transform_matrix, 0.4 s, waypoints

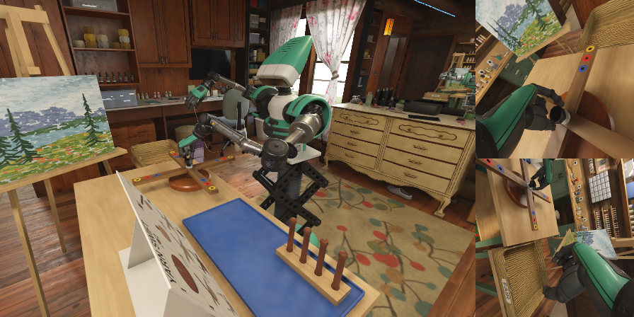R 438 -391 279, 37 -34 -87, 69 72 1, 53, tips 15 13 124, 21 80 126, 4 81 125, -12 81 122, -27 83 109. L 558 24 116, 1 1 -100, -90 44 -1, 8, tips -5 -31 124, 34 -64 126, 7 -45 69, -10 -41 62, -22 -41 56. Base. Camera 707 1015 536, -34 -86 -39, -93 37 1
right matrix: -0.622 0.692 0.366 0.438 0.602 0.722 -0.343 -0.391 -0.502 0.007 -0.865 0.279; gripper: 0.053; thumb: 0.015 0.013 0.124; index: 0.021 0.080 0.126; middle: 0.004 0.081 0.125; ring: -0.012 0.081 0.122; little: -0.027 0.083 0.109
left matrix: -0.444 -0.896 0.013 0.558 -0.896 0.444 0.014 0.024 -0.018 -0.005 -1.000 0.116; gripper: 0.008; thumb: -0.005 -0.031 0.124; index: 0.034 -0.064 0.126; middle: 0.007 -0.045 0.069; ring: -0.010 -0.041 0.062; little: -0.022 -0.041 0.056
base: 0.000 0.000 0.000

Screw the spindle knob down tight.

right matrix: -0.622 0.692 0.366 0.438 0.601 0.722 -0.343 -0.391 -0.502 0.007 -0.865 0.279; thumb: 0.015 0.012 0.124; little: -0.027 0.082 0.109
left matrix: -0.445 -0.896 0.012 0.558 -0.896 0.445 0.014 0.025 -0.018 -0.004 -1.000 0.115; gripper: 0.025; thumb: 0.013 -0.019 0.124; index: 0.017 -0.075 0.126; middle: 0.006 -0.045 0.068; little: -0.021 -0.041 0.056
